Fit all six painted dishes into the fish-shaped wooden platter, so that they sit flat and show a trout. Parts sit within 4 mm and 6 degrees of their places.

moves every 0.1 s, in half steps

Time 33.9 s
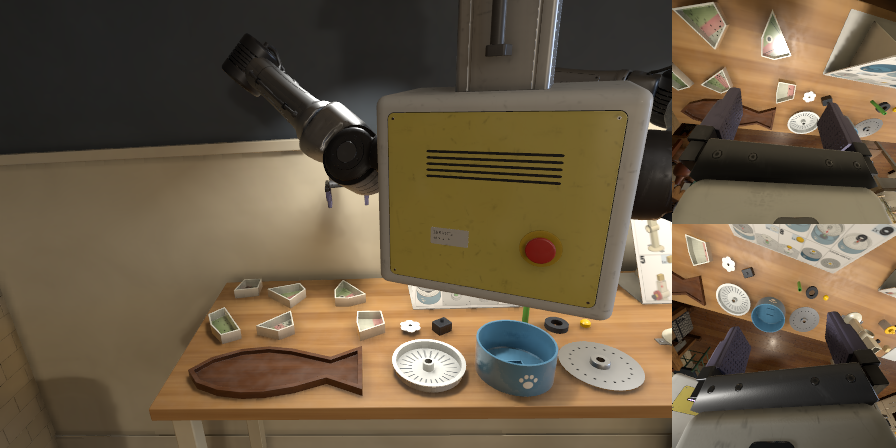C520 R604556513493600503591505541094e662522452 L504591540503600504600497495094e454494496

R500480500e500480500 Le504488509
R500484500e500484500
R500488500e500488500 L500498500
R500492500
hold
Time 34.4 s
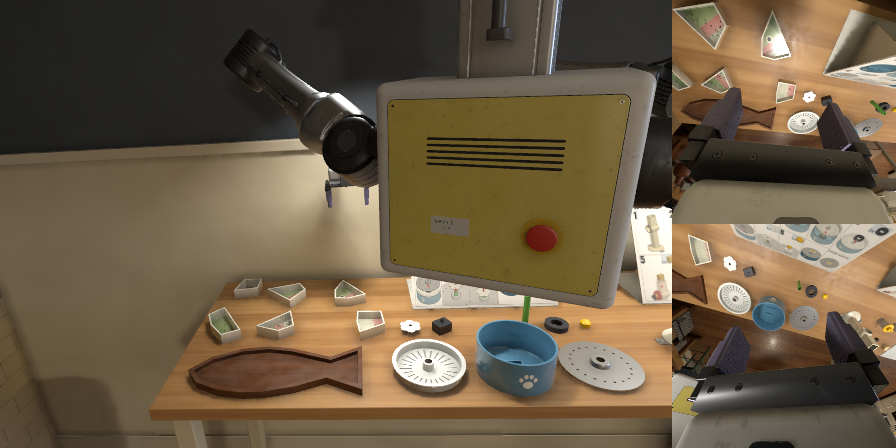C520 R605553513494600503591505541094e662518452 L504591540503600505600497495094e455492498

hold
hold
L489512496503500495460
L477526489505500487460
L467538485506498478460
L465544489508498467460
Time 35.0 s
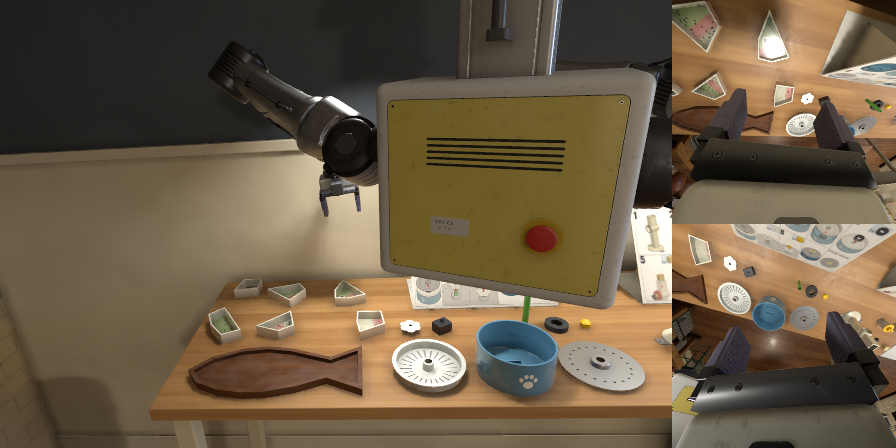C520 R604552513493600503591505541094e662518452 L498597538515598508599485495079e447498494

L462550489510496459460
L460556488511496458460
L460554488511494462460
L459550487510490467465
L455548483511488474500
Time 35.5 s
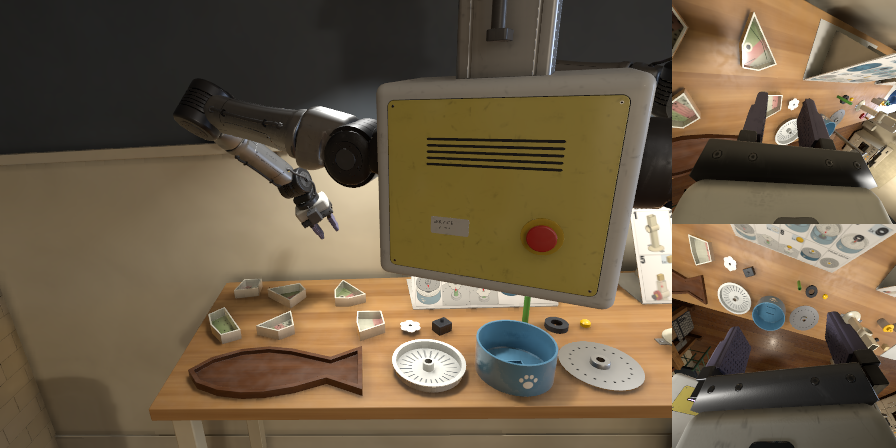C520 R605552513493600503591505541094e662518452 L488611535548586520587452498034e429515480

L451548473509484480500e478520471
L446548469505482487500e479516469
L439548462503476499500e486504476
L433546452500470512500
L439536450498470520500
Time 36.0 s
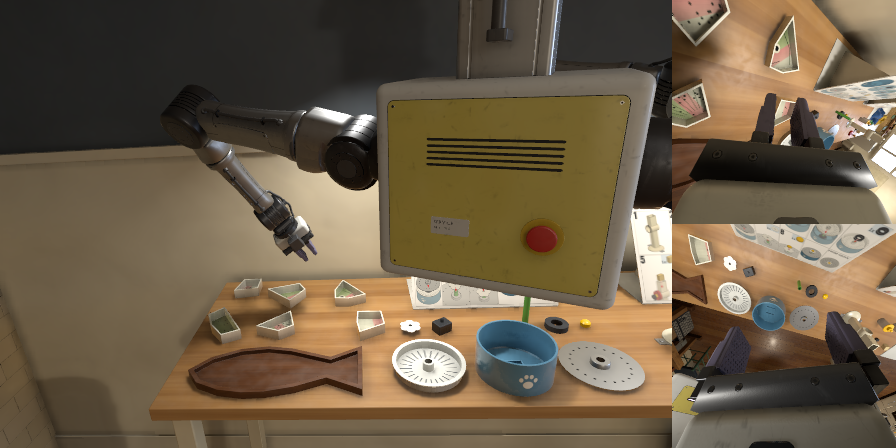C520 R605552513493600503591505541094e662518452 L474623527546583532585448512021e425518474

L452526460497472521500
L460520465497474521500e526466534
L459520462497470526500e529472538
L454520457494466529500e533478543
L452522456495462532500e531490542
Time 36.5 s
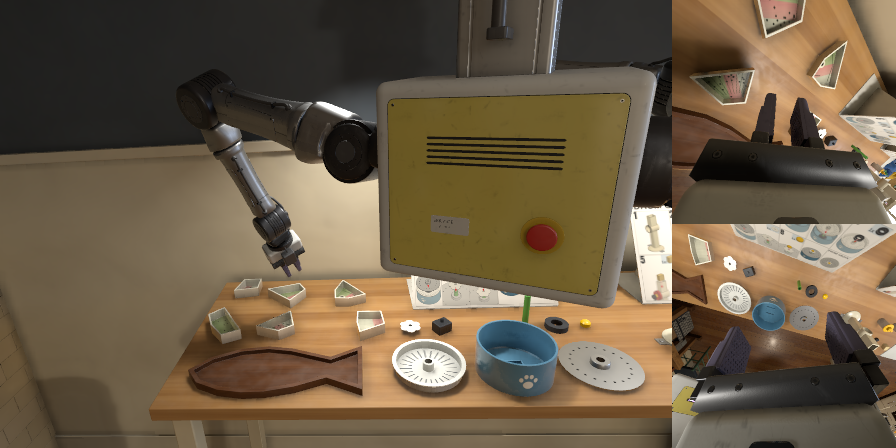C520 R604552513494600503591505541094e662518452 L460629515512591539586471541021e431510482

L454522457495458532500e522506534
L455524458495456532500
L456526460496456530500
L458530461498454527500
L461536463499454525500
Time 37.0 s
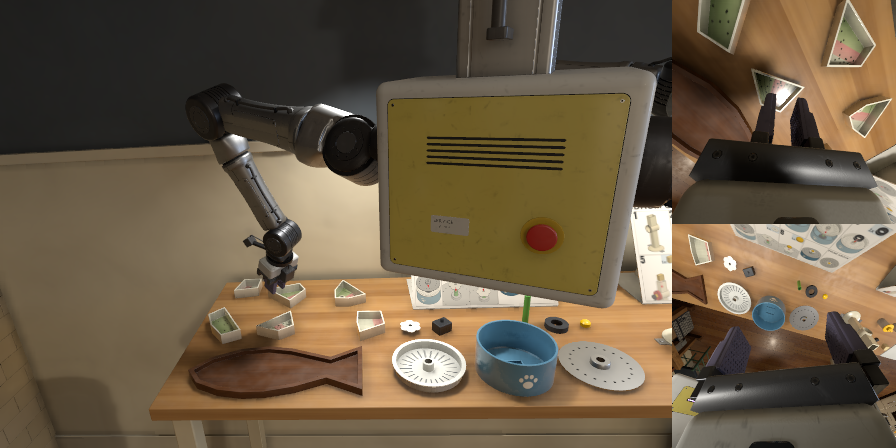C520 R604552513494600503591505541094e662518452 L448637504471590532566494575021e433517487

L464546467501452522500
L469556470502454517500
L478560478500468512500
L486560487501486505500
L493546496502496501500
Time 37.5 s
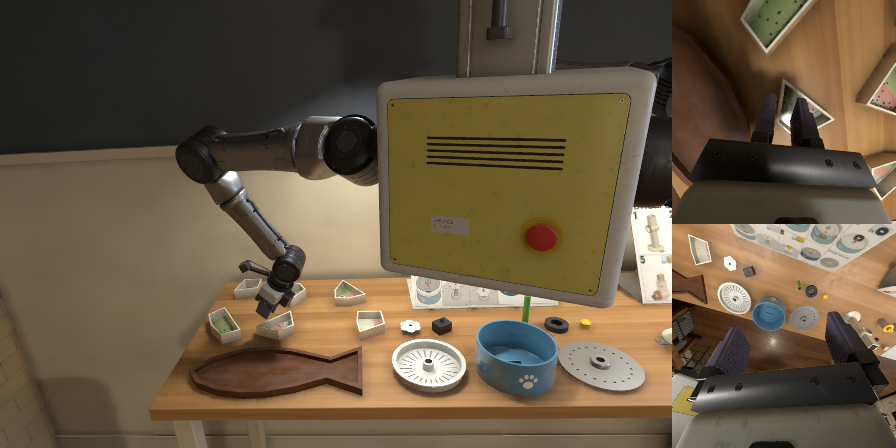C520 R604552513493600503591505541094e662518452 L442652498453586522543500590021e427538479

L498530499
L501514503
L501506503
L500502500
hold
hold
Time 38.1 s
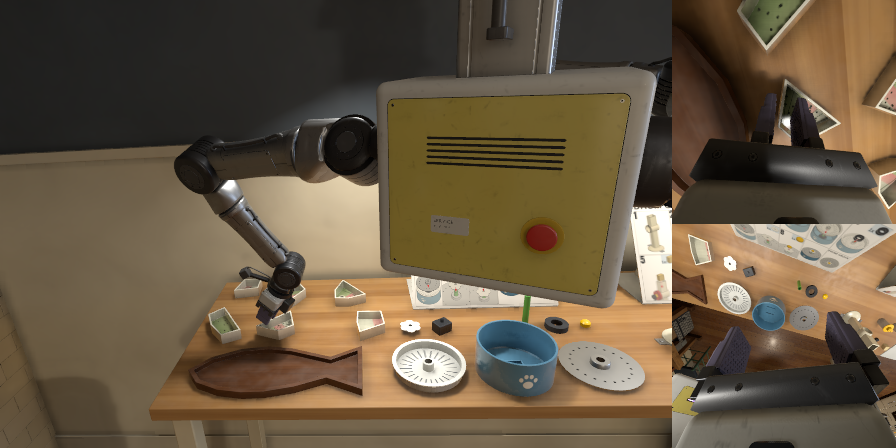C520 R604552513493600503591505541094e662518452 L442655498453586522543500590021e426544477

hold
L502514501
L501530503
L502540501
L502540501500502500493
L500532500
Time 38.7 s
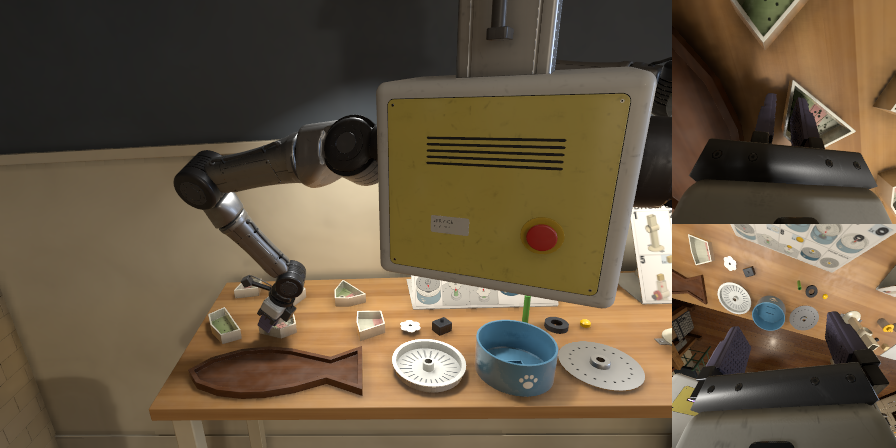C520 R604552513494600503591505541094e662518452 L442662498454586522543500590022e425552473

L501522498500500500500
L499512497
hold
hold
L499502495499500502485
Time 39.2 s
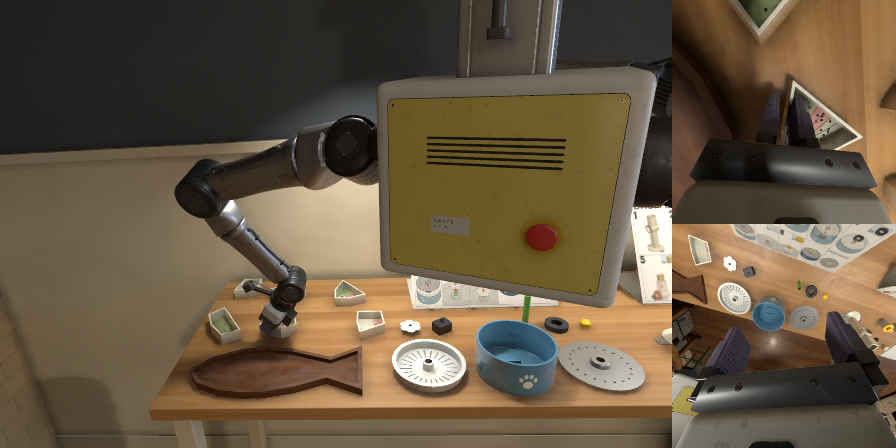C520 R605552513494600503591505541094e662518452 L442665499454586523543499590015e425556471

hold
hold
hold
hold
hold
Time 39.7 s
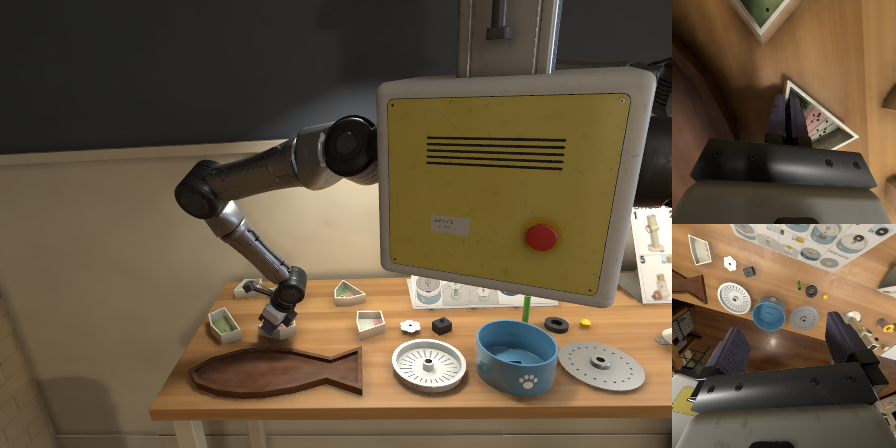C520 R604552513493600503591505541094e662518452 L442665498453585523543500590003e425556471

L498480499
L501458498500502500500
L511444497501516498500
L524444491499530497500
L533456482498542499500
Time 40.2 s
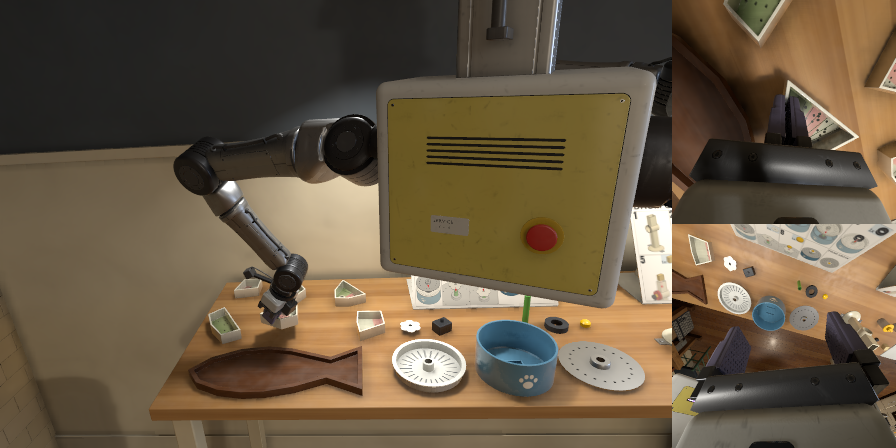C520 R604552513493600503591505541094e662518452 L446654496458586529557500582003e425544476

L539470481500550500500
L543482479500554500500
L543488479500554500500
L544492477500554500500
L544494477501554498500
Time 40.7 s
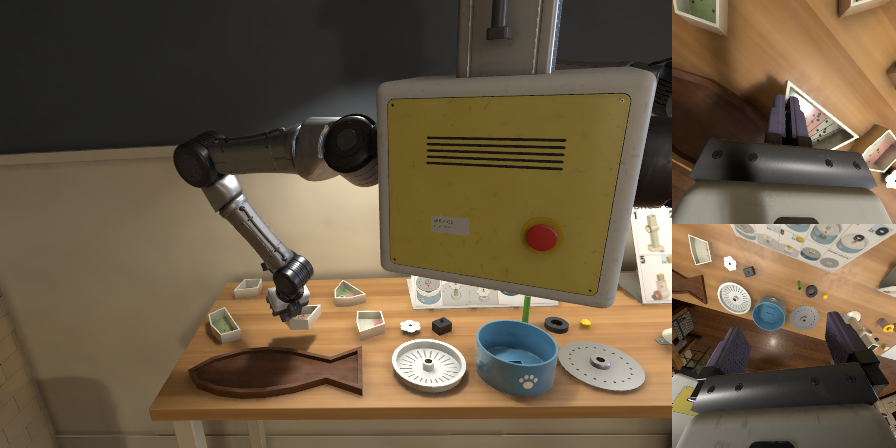C520 R604552513493600503591505541094e662518452 L457650491477586546590500544003e426540478

L544496477498554499500
L542496476498552499500
L545496475498552499500
L545498475500554500500
L545500475500554500500
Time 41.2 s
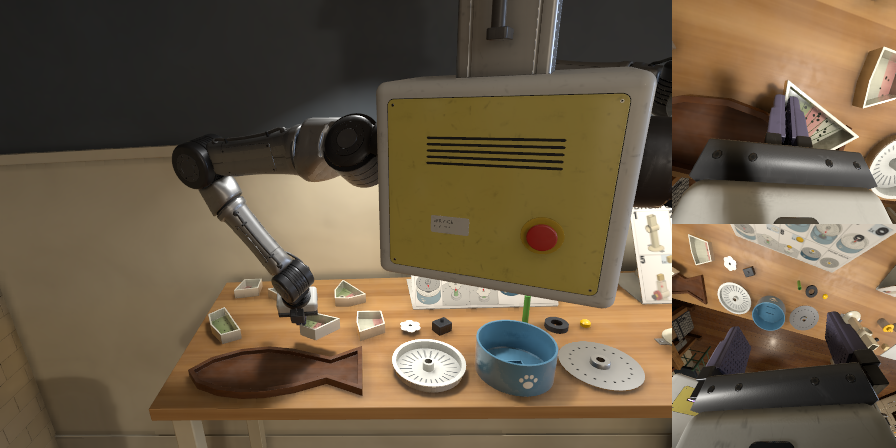C520 R604552513494600503591505541094e662518452 L469649484502586550600501495003e425541476

L543502474498554499500
L543502474498554499500
L543502474500554500500
L541502473500552500500
L542504471498552499500
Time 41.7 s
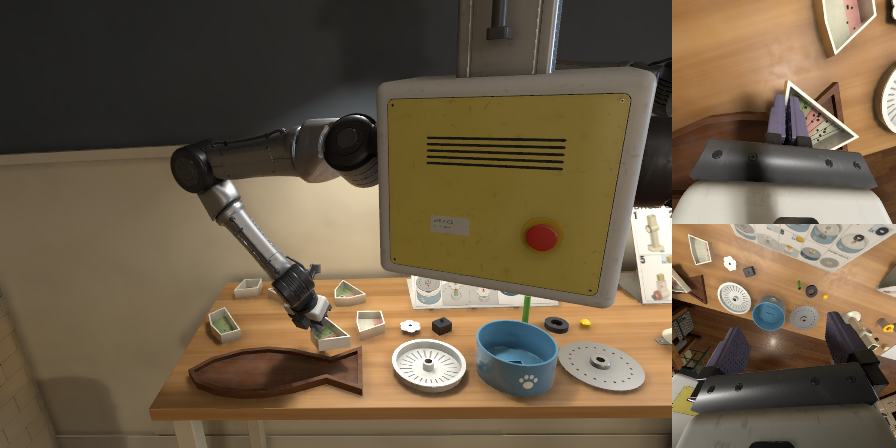C520 R605552513494600503591505541094e662518452 L481650477525587543585501448003e425543475

L544506472498554499500
L542510471498554499500
L542514471500554500500
L539518472500552500500
L532524477500542500500
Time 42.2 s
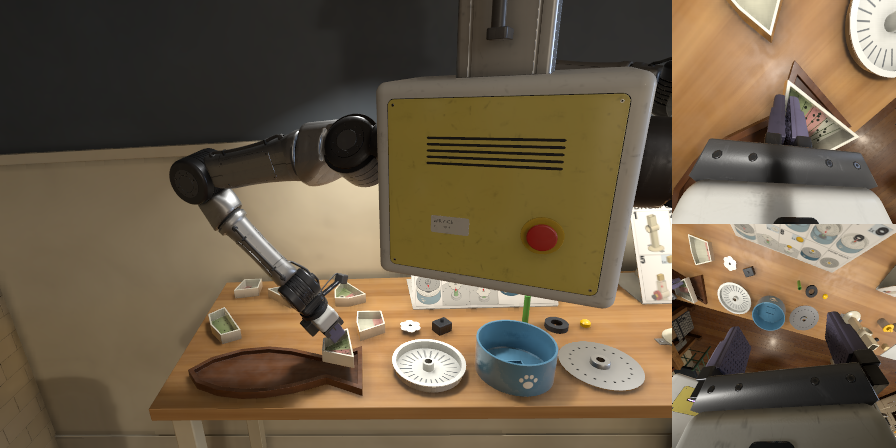C520 R605552513494600503591505541094e662518452 L492654469542587525550500414003e424548472

L523526484498530499500
L512524491497516501500
L505518496
L501510498
L500504500500500500500
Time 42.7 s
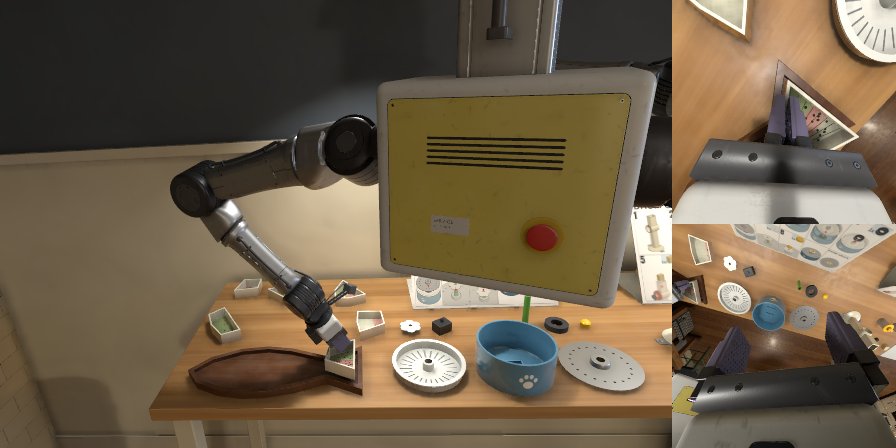C520 R604552513494600503591505541094e662518452 L495659467544587520541500409003e424555470

hold
hold
hold
L500500500501500498500
L504502500500500496500
L504506500500500496500
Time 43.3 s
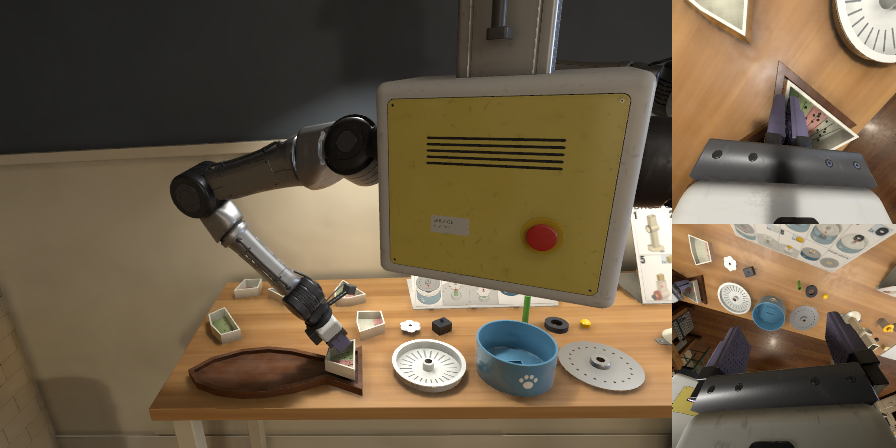C520 R604552513493600503591505541094e662518452 L495659467546587520541500409003e424555469

L502508501
L500510500
L500510500
L500510500
L500510500
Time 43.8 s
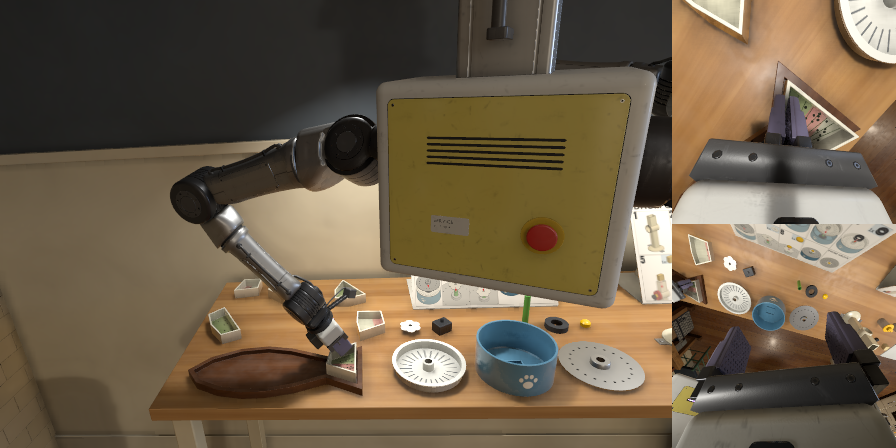C520 R605552513494600503591505541094e662518452 L495662467547586521541500409003e424558468

L500508500
L500506500
L500504500
hold
hold
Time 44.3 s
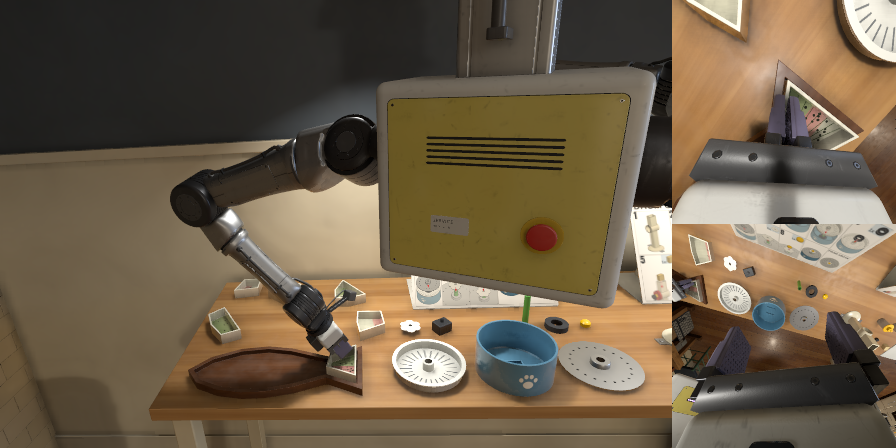C520 R604552513493600503591505541094e662518452 L495663467547586521541500409003e424559467

L500500500
hold
hold
hold
L500500500500500500518
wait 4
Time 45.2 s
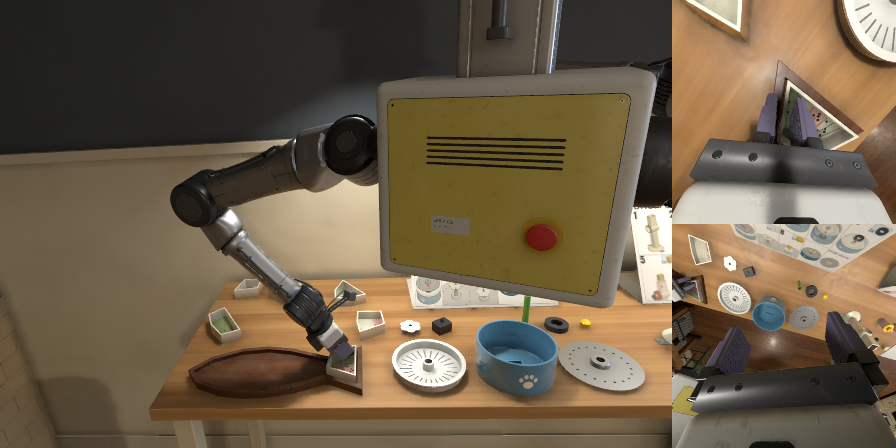C520 R604552513494600503591505541094e662518452 L495663467547586521541500409021e424559467

hold
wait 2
L500480500
L501458505500498500500
L503448530500484500500
L507450555500468500500
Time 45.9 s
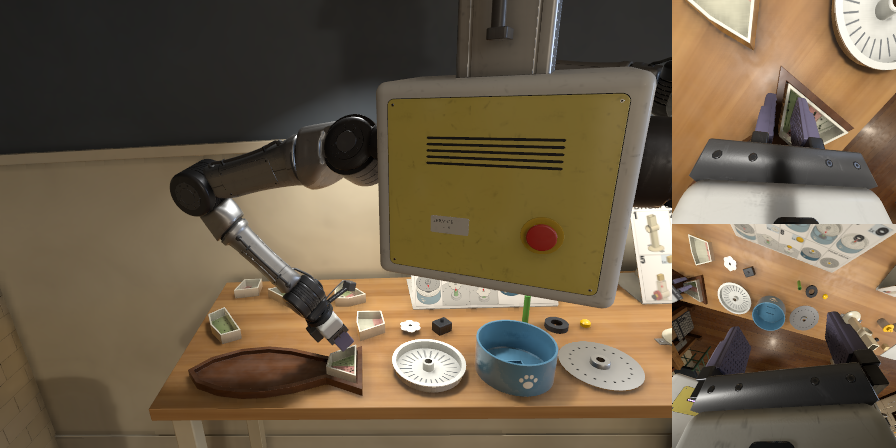C520 R604552513493600503591505541094e662518452 L495656470546586523545500411021e424553470

L510462578500454500500
L509478591501448498500
L510488594501444498500
L510494594503444499500
L510498594503444499500
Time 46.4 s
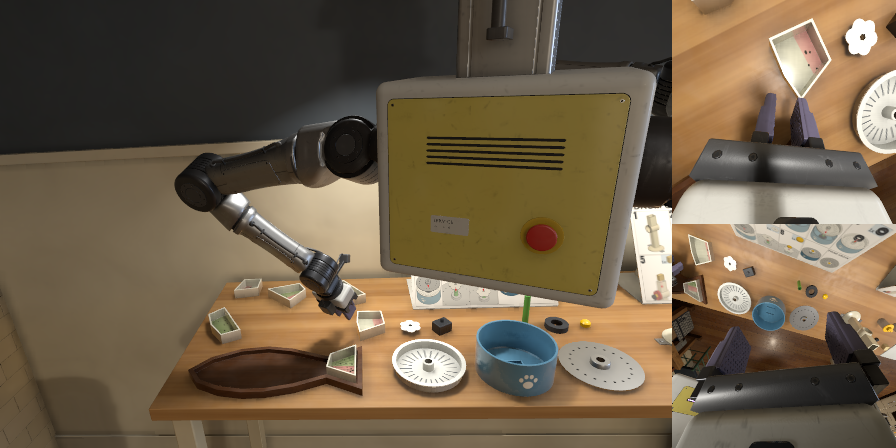C520 R604552513494600503591505541094e662518452 L498650493530585542581500442021e426553473

L511500592503444499500
L511500592502446501500
L509498591500444500500
L508498593502444501500
L508500590502446501500
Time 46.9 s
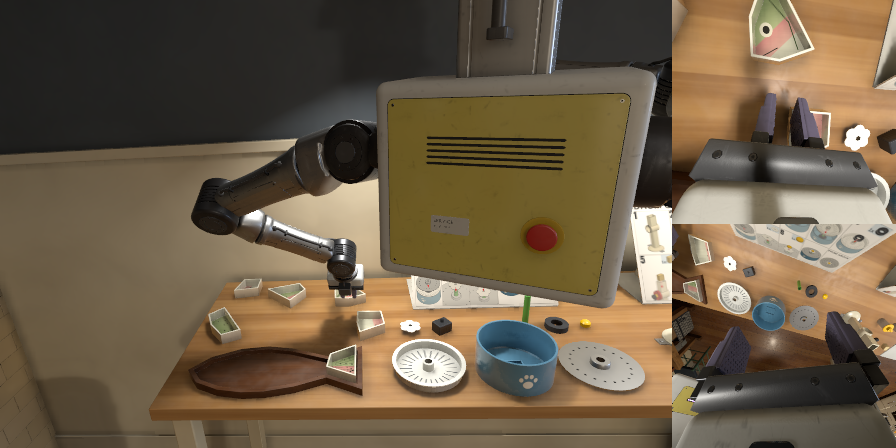C520 R604552513494600503591505541094e662518452 L500650519505585553600500490021e431569473

L510502589503446499500
L509502588503444499500
L508504590502444501500
L508506586502446501500
L508510570502456501500
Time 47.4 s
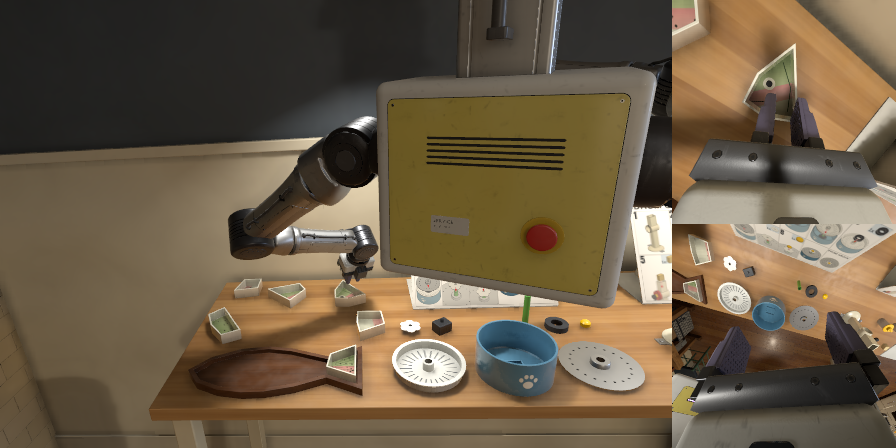C520 R605552513494600503591505541094e662518452 L503651542478584549591500541021e447588478

L506514550502468501500
L503516527502482501500
L500516512502492501500
L498510503
L499506502
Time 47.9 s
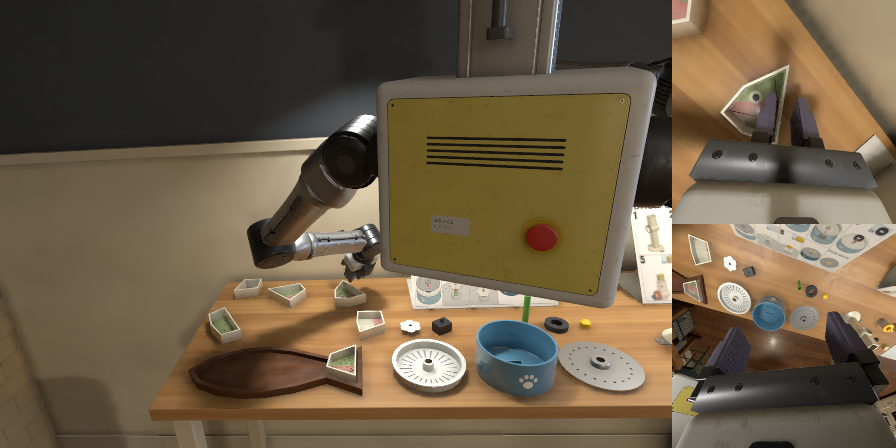C520 R604552513494600503591505541094e662518452 L504655550470584545583500555021e455594481

L500502500
hold
hold
hold
L500514500
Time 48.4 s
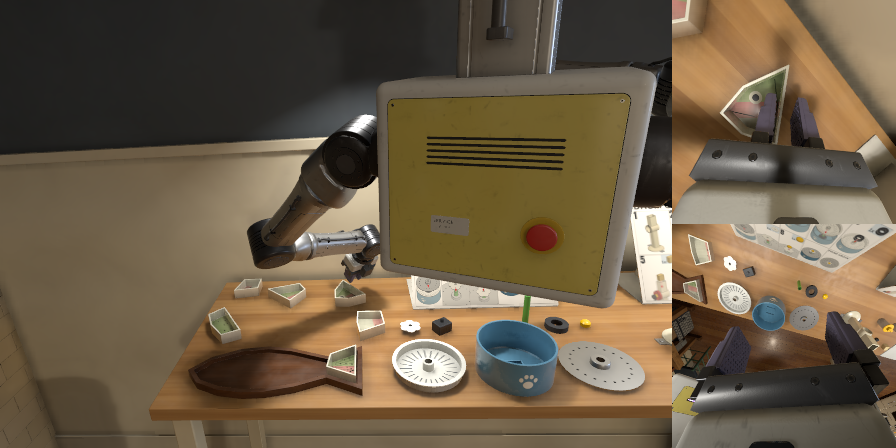C520 R604552513493600503591505541094e662518452 L504655550470584546583500555021e455594481

L501530498
L503538499
L500538500500500500492
L500532500
L501522498
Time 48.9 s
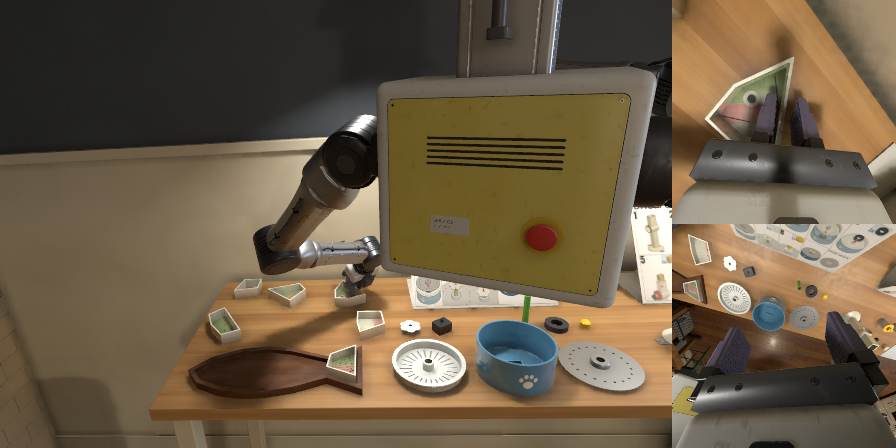C520 R605552513494600503591505541094e662518452 L504664550470584545583500555021e459597480

L500510500
hold
L500500500
hold
hold
L500500500500500500481
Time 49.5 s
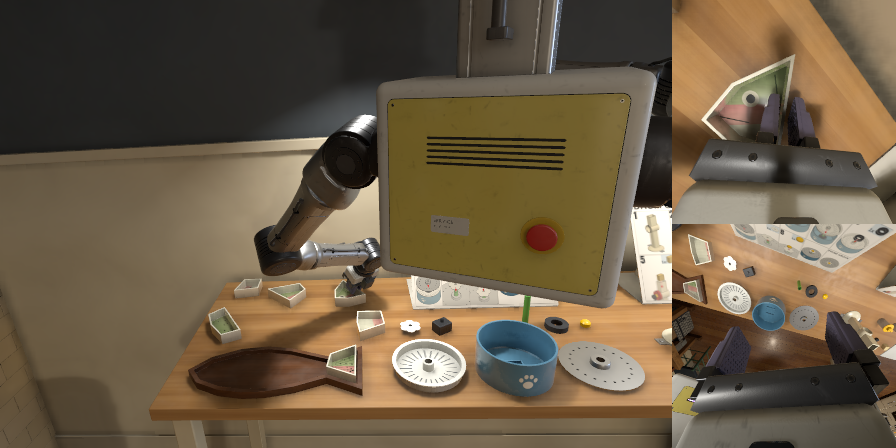C520 R604552513494600503591505541094e662518452 L504665550470584546583500555013e459598479

hold
hold
hold
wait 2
L500480500
L498456499500502500500e482486499
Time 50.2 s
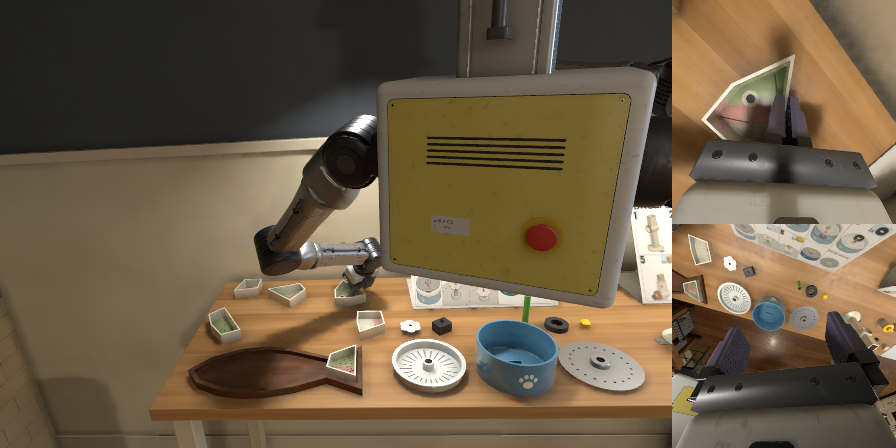C520 R605552513494600503591505541094e662518452 L504664549470584545583500555003e459597480

L487434490500504500500
L473426475500506500500
L452436451500512500500
L434456431499518502500
L423474418499522502500
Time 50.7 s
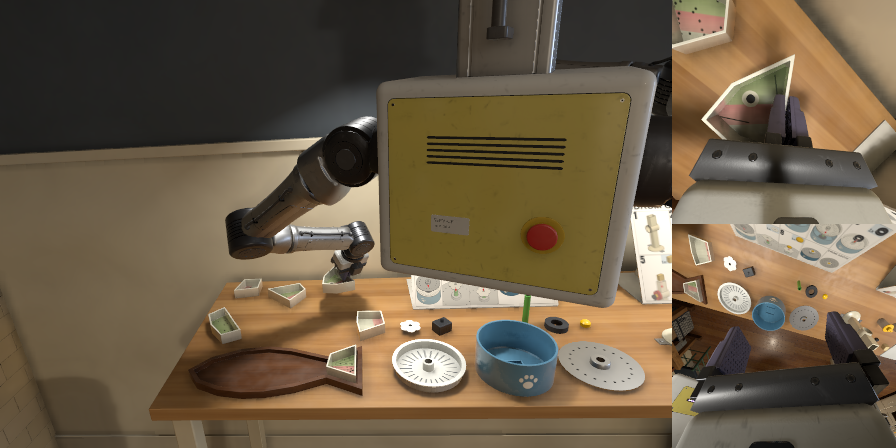C520 R605552513493600503591505541094e662518452 L495648540474584548588500547003e441583476

L421488414500524500500
L420496416500524500500
L420498416500522500500
L421500414499522502500
L421500414499524502500
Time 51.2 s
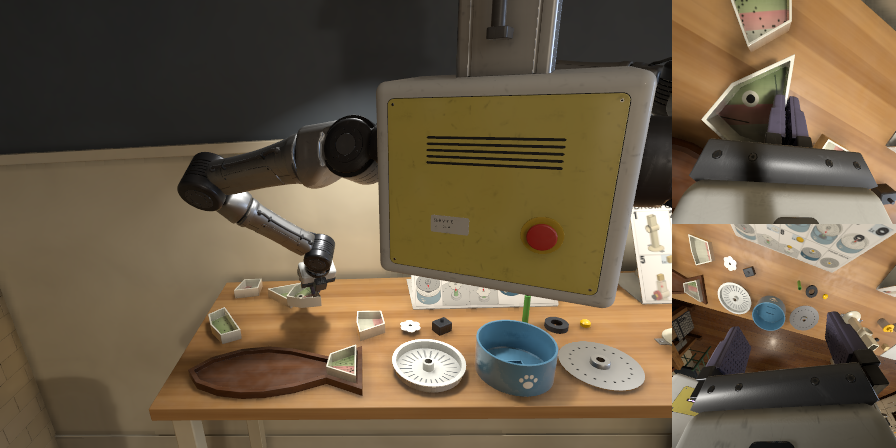C520 R604552513493600503591505541094e662518452 L473646517485583553596500527003e426549475

L421500414500524500500
L422500415498522499500
L422500415497522501500
L420498414499522502500
L420498414502522501500
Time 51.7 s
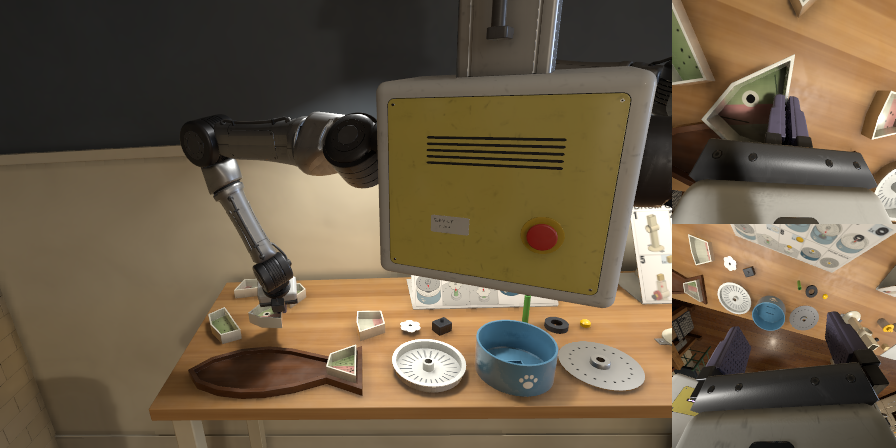C520 R605552513493600503591505541094e662518452 L452646493497584554600500505003e429531484

L420500414500522500500
L422502415500522500500
L422506415500522500500
R500500500 L424516416499522502500
L428526421499520502500
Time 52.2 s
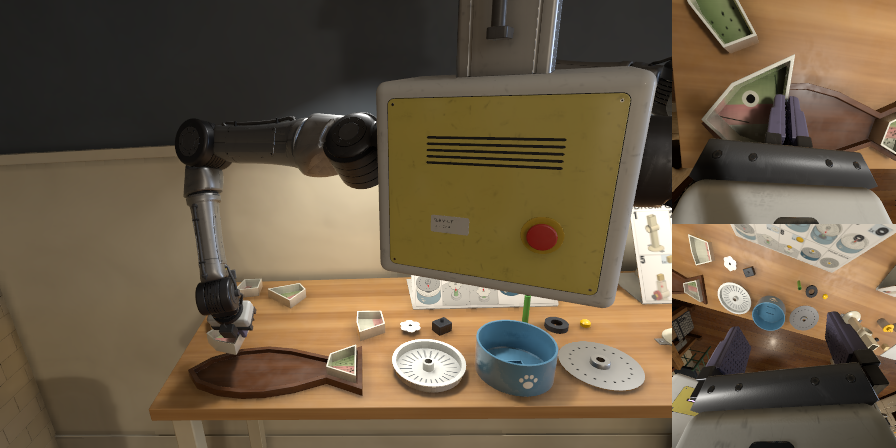C520 R605552513493600503591505541094e662518452 L431648470509584554599500485003e426535479

L452538447500514500500
L478546473
L494538494501502503500
L498524499
L499510502
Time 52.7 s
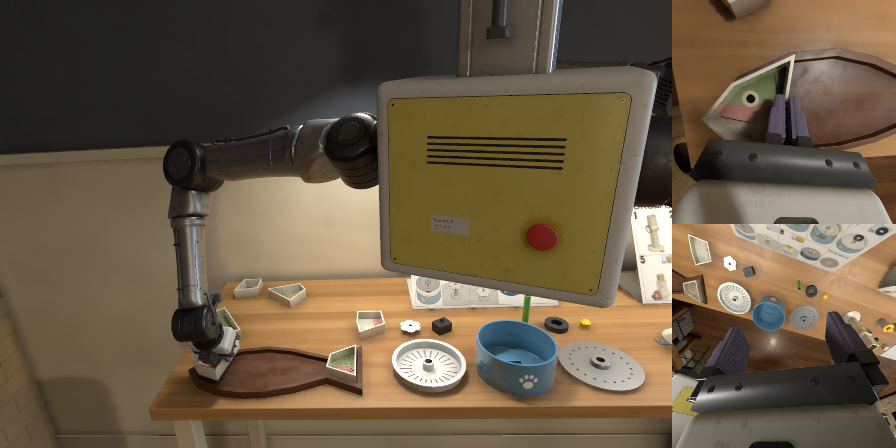C520 R605552513493600503591505541094e662518452 L424657463512584553598500478003e422543470

hold
hold
L500500500
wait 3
L502500501
L504502500
L507506500
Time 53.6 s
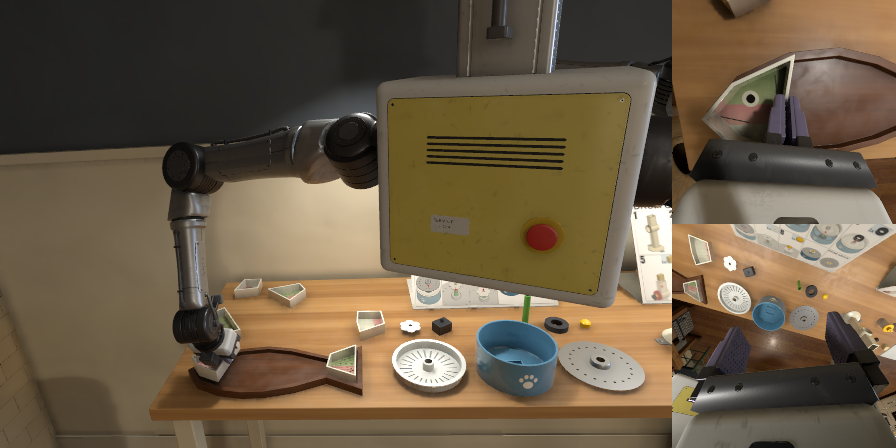C520 R605552513494600503591505541094e662518452 L424658463512584553598500478003e422544470

L504508500
L500510500
L497510501
L498510499
L498510499
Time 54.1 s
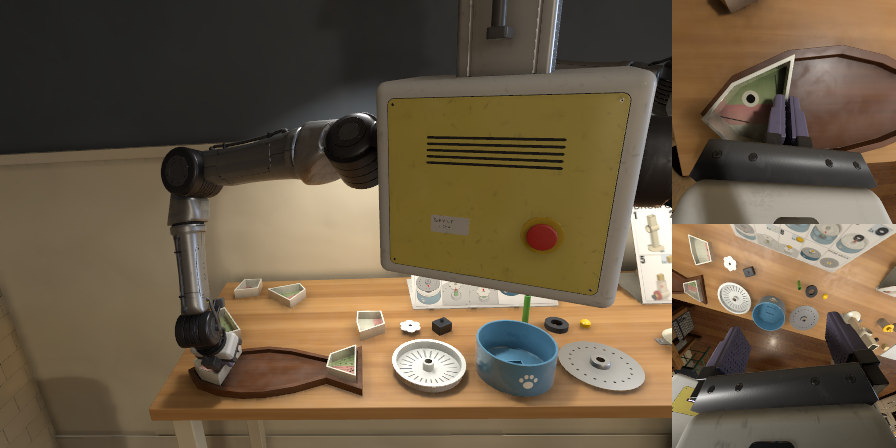C520 R605552513494600503591505541094e662518452 L425661463512584553598500478003e422546468

L496510500
L496508500
L497504501
hold
L500500500
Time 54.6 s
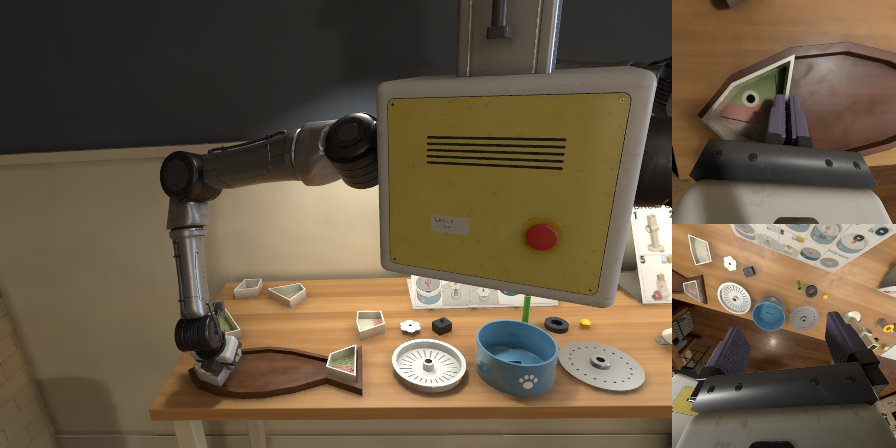C520 R605552513493600503591505541094e662518452 L424663463512584553598500478003e421548467

hold
hold
L500500500500500500518
hold
hold
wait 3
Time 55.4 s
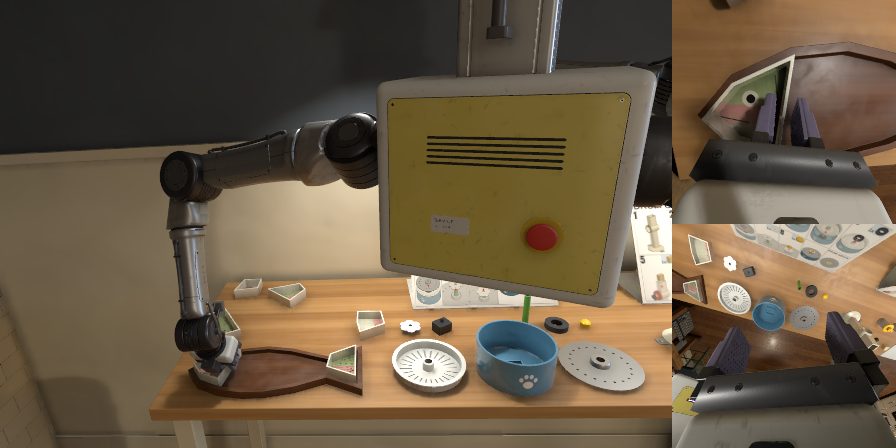C520 R605552513494600503591505541094e662518452 L424663463512584553598500478021e421548467

hold
hold
L500480500
L500458504500498500500
L496446530500484500500
L493450559501468498500
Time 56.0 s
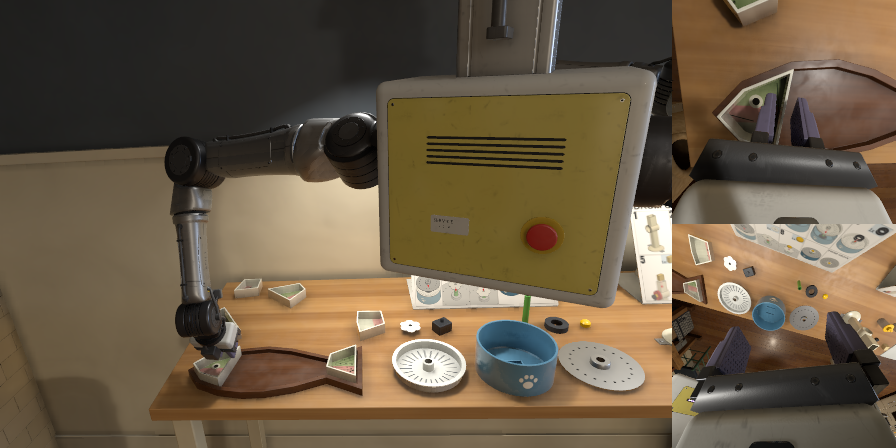C520 R604552513493600503591505541094e662518452 L424654467507584554599500486021e423542472

L492464581501456498500
L490478592500450500500
L488488595500446500500
L490494596500446500500
L491498594500446500500
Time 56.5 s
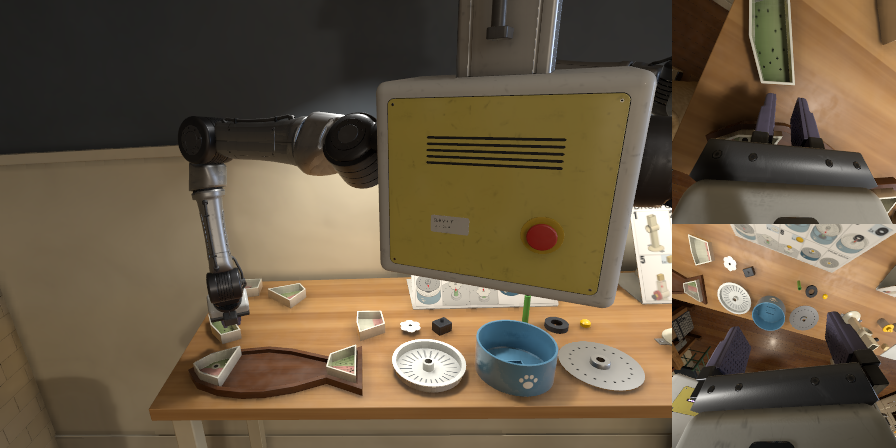C520 R605552513494600503591505541094e662518452 L421650492482584551594500533021e428531482

L489500593500446500500
L489500593500446500500
L490498592499446502500
L490498592499444502500
L489500591500444500500
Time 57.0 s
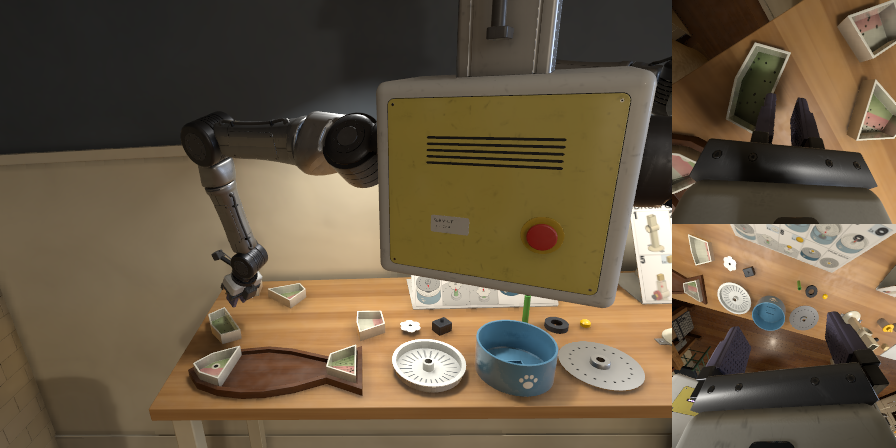C520 R605552513494600503591505541094e662518452 L419650517459584536566500575021e429531484

L490500589500444500500
L492500588500444500500
L493500587500446500500e486612452
L493502587500446500500e508640463
L495506583500450500500e537650485
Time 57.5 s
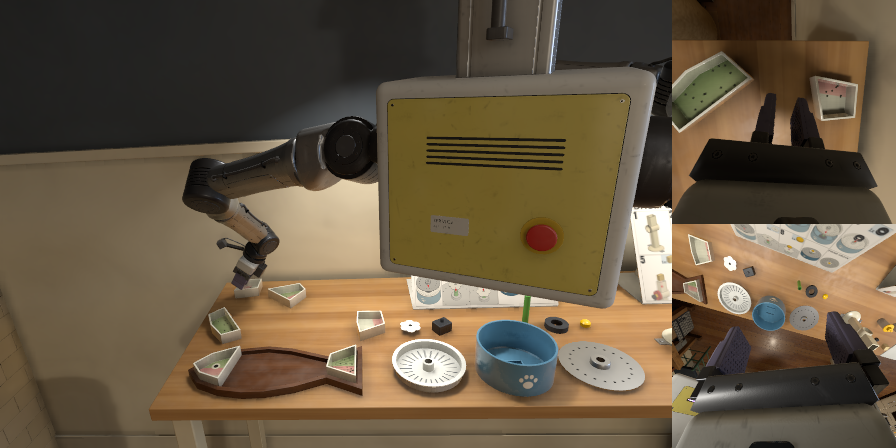C520 R604552513494600503591505541094e662518452 L416650542447584511521500598021e427555474

L497510577500452500500e566644511
L499512564500460500500e578610537
L501516554499468502500
L499516537500478504500
L501514519
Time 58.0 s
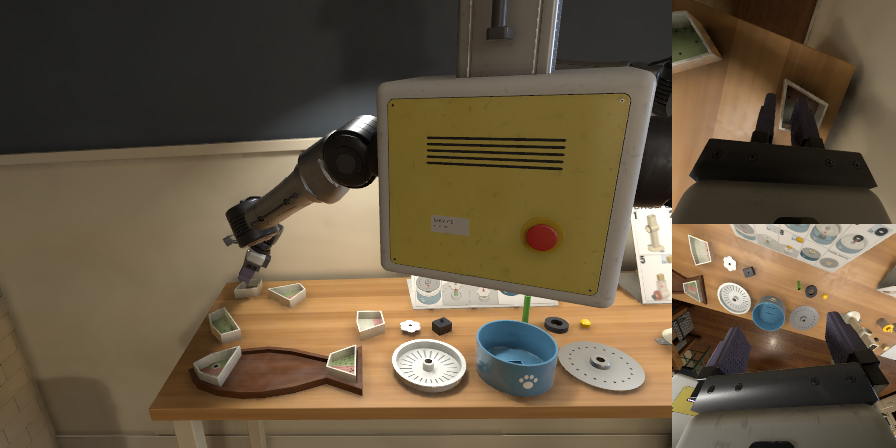C520 R605552513494600503591505541094e662518452 L416654556447584494490501600021e445581483

L499512506501496503500
hold
hold
hold
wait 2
L499502502
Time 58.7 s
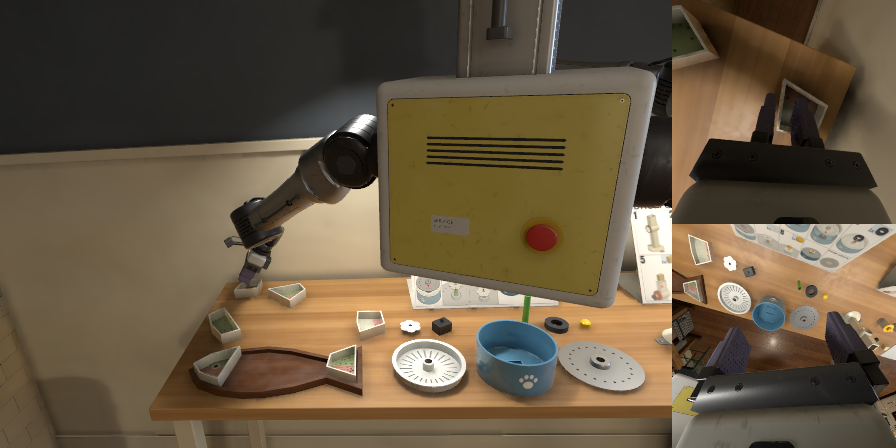C520 R605552513493600503591505541094e662518452 L416655556446584494489500599021e448582485

L499516502
L498528499500502500500
L501536498
L500538500502502501492
L501532503
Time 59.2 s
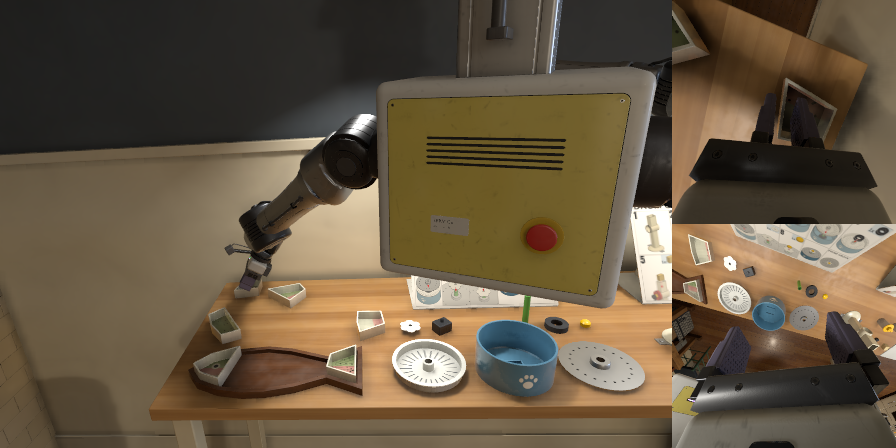C520 R604552513494600503591505541094e662518452 L415662556446584495490500600021e453586487

L500522500
L500510500
hold
L500500500
L500500500500500500486
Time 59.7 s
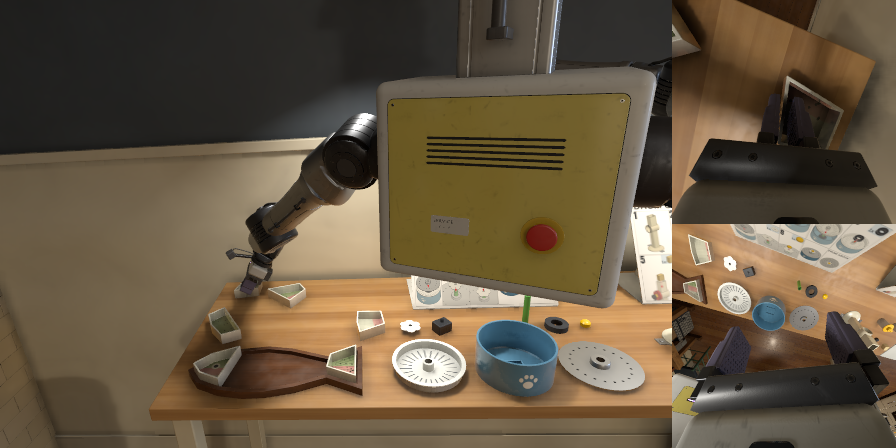C520 R605552513494600503591505541094e662518452 L416665556446584495491500600013e456587488

hold
L500500500
hold
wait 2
L500480500
L499456497
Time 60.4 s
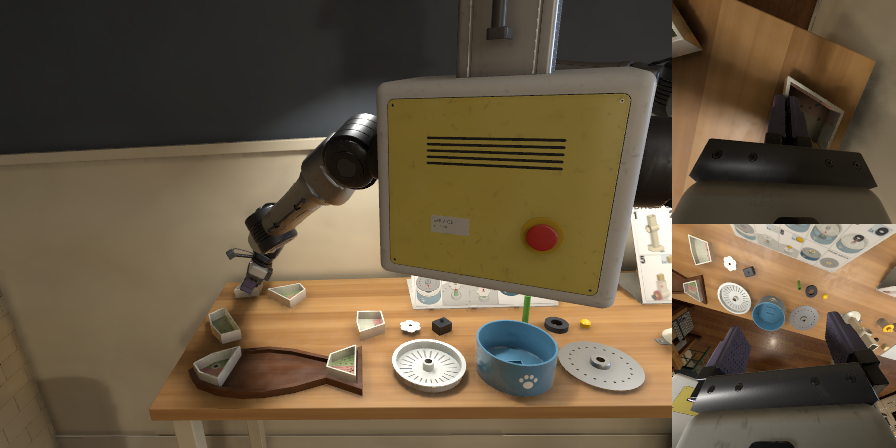C520 R605552513494600503591505541094e662518452 L416664556446584495491500600003e454586487

L499436486500506500500
L504428470500512500500
L511438446500520500500e400410446
L519456428500528500500e406368466
L524472412500534500500e430338494
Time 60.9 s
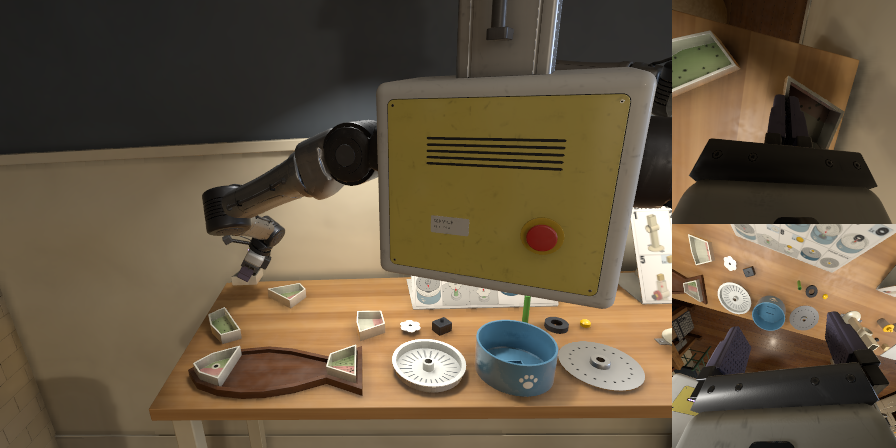C520 R604552513493600503591505541094e662518452 L418648546445583504506499600003e431566476

L528486396498538499500e462334517
L532496386497542498500e494354534
L534500383497544498500e512384539
L532500382497542498500e518416533
L532500382498542499500e515446522
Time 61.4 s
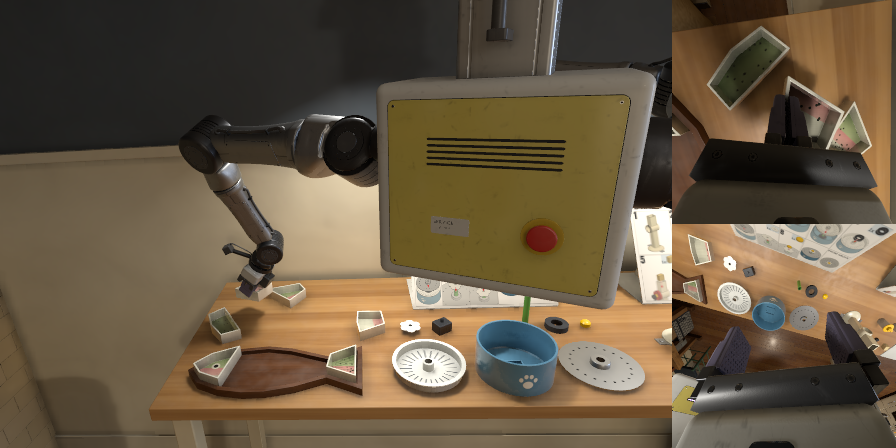C520 R605552513493600503591505541094e662518452 L426646516450583524543500590003e429532483

L531500384498544499500
L533500385498544499500
L533500385500542500500
L533500387501542498500
L533502387500544500500
